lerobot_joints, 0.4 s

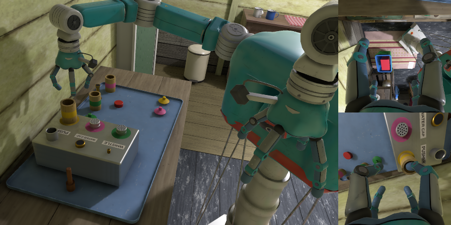R joints 77 77 -70 76 97 -91 34, 510 -482 210, -1 -1 -100, 95 -31 0, 68, tips 0 -40 123, 41 0 123, 0 41 123, -41 0 123. L joints 115 58 -76 102 -58 97 -18, 392 155 382, 0 0 -100, 1 -100 0, 126, tips 0 73 123, 73 0 123, 0 -73 123, -73 0 123. Torso joints 444. Base. Camera 752 298 679, -53 -63 -57, -81 58 12
{"right_j1.pos": 76.6, "right_j2.pos": 77.1, "right_j3.pos": -69.9, "right_j4.pos": 76.1, "right_j5.pos": 97.5, "right_j6.pos": -91.0, "right_j7.pos": 33.7, "right_grip.pos": 54, "right_thumb_x.pos": 0.0, "right_thumb_y.pos": -40.3, "right_thumb_z.pos": 123.3, "right_index_x.pos": 40.5, "right_index_y.pos": 0.0, "right_index_z.pos": 123.1, "right_middle_x.pos": 0.0, "right_middle_y.pos": 40.7, "right_middle_z.pos": 122.9, "right_ring_x.pos": -40.5, "right_ring_y.pos": 0.0, "right_ring_z.pos": 123.3, "left_j1.pos": 115.1, "left_j2.pos": 58.0, "left_j3.pos": -76.4, "left_j4.pos": 102.4, "left_j5.pos": -58.1, "left_j6.pos": 97.0, "left_j7.pos": -18.5, "left_grip.pos": 100, "left_thumb_x.pos": 0.0, "left_thumb_y.pos": 72.7, "left_thumb_z.pos": 123.1, "left_index_x.pos": 72.8, "left_index_y.pos": 0.0, "left_index_z.pos": 123.1, "left_middle_x.pos": 0.0, "left_middle_y.pos": -72.8, "left_middle_z.pos": 123.1, "left_ring_x.pos": -72.8, "left_ring_y.pos": 0.0, "left_ring_z.pos": 123.1, "t1.pos": 444.0, "forward.pos": 0.0, "left.pos": 0.0, "turn_left.pos": 0.0}

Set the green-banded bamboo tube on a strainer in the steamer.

{"right_j1.pos": 76.5, "right_j2.pos": 77.4, "right_j3.pos": -69.8, "right_j4.pos": 76.3, "right_j5.pos": 97.5, "right_j6.pos": -91.0, "right_j7.pos": 33.7, "right_grip.pos": 54, "right_thumb_x.pos": 0.0, "right_thumb_y.pos": -40.4, "right_thumb_z.pos": 123.3, "right_index_x.pos": 40.7, "right_index_y.pos": 0.0, "right_index_z.pos": 123.0, "right_middle_x.pos": 0.0, "right_middle_y.pos": 40.8, "right_middle_z.pos": 122.8, "right_ring_x.pos": -40.8, "right_ring_y.pos": 0.0, "right_ring_z.pos": 123.3, "left_j1.pos": 115.0, "left_j2.pos": 57.8, "left_j3.pos": -76.3, "left_j4.pos": 102.2, "left_j5.pos": -58.1, "left_j6.pos": 97.1, "left_j7.pos": -19.0, "left_grip.pos": 100, "left_thumb_x.pos": 0.0, "left_thumb_y.pos": 72.7, "left_thumb_z.pos": 123.1, "left_index_x.pos": 72.8, "left_index_y.pos": 0.0, "left_index_z.pos": 123.1, "left_middle_x.pos": 0.0, "left_middle_y.pos": -72.8, "left_middle_z.pos": 123.1, "left_ring_x.pos": -72.8, "left_ring_y.pos": 0.0, "left_ring_z.pos": 123.1, "t1.pos": 444.1, "forward.pos": -4.5, "left.pos": 6.6, "turn_left.pos": -7.9}
